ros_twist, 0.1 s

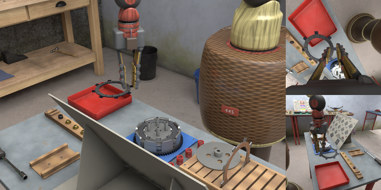R 378 -285 119, 4 -2 -100, -76 65 -4, 23. Camera 1154 331 620, -71 -51 -49, -57 82 -3

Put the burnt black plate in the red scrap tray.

twist: {linear: {x: -0.053, y: -0.229, z: -0.006}, angular: {x: 0.04, y: 0.03, z: -0.67}}
gripper: {position: 0.017}
